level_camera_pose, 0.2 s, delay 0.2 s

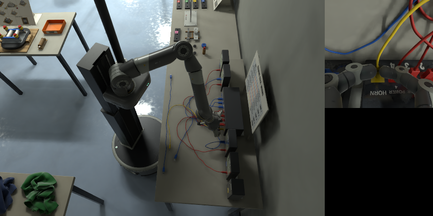R 273 1455 679, 44 90 1, 8 -6 100, 4, tips 0 -16 159, 30 126 156, 0 11 160, -30 126 156. Base. Camera 1507, -7 86 51, 100 8 0
R568864420544590501508494600004t500500500i500500500m500500500r500500500 B500500500

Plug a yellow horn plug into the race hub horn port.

R567864420545589502506494600000t500499500
